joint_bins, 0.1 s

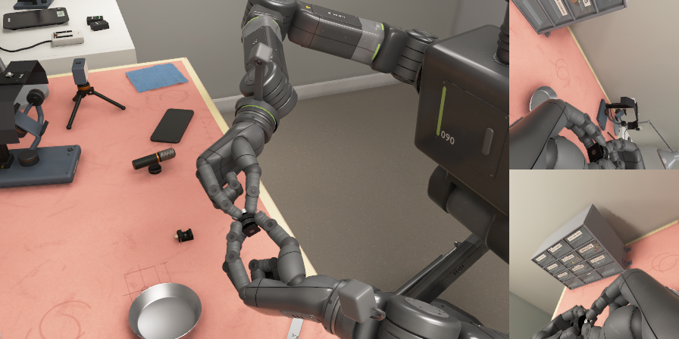R joints 116 26 -102 96 50 -25 148, 591 98 221, 9 95 -29, 98 -14 -14, 0, tips 15 37 124, 16 55 125, 7 45 62, -10 43 56, -22 42 50. L joints 73 50 -52 88 129 -41 71, 594 130 214, -8 -97 23, -84 19 51, 14, tips 15 -30 124, 23 -59 125, 6 -60 125, -10 -43 56, -22 -42 51. Torso joints 212. Camera 771 526 616, -34 -74 -58, -91 42 0

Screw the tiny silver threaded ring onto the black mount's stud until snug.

128 128 128 127 129 128 127 0 128 128 128 128 128 128 128 128 128 128 128 128 128 128 128 128 128 128 128 128 128 128 1 128 128 128 128 128 128 128 128 128 128 128 128 128 128 128 128
